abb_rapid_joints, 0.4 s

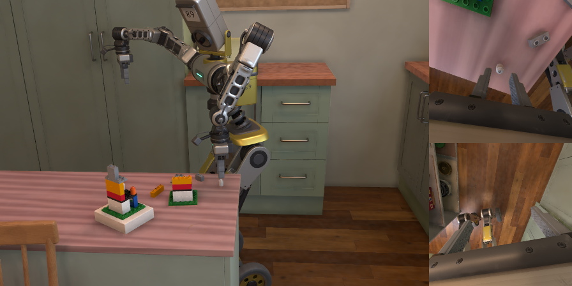R joints 137 63 -118 107 -67 98 -140, 389 -309 254, 0 0 -100, 0 -100 0, 110. L joints 8 136 -60 137 103 -29 -2, 172 433 51, -1 0 -100, -22 -98 0, 35. Torso joints 335. Base. Camera 634 1824 725, -28 -89 -36, -95 31 -3
T_ROB_R: MoveAbsJ [137.1,62.8,-118.4,106.7,-66.7,98.2,-139.6], vmax, fine, tool0;
T_ROB_R: g_MoveTo 110.0;
T_ROB_L: MoveAbsJ [7.9,136.2,-59.7,137.4,102.5,-28.8,-2.3], vmax, fine, tool0;
T_ROB_L: g_MoveTo 35.2;
Set_torso [335.1];
Set_base [0.0,0.0,0.0];

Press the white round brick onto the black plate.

T_ROB_L: MoveAbsJ [4.5,133.5,-59.6,136.3,97.3,-26.3,2.2], vmax, fine, tool0;
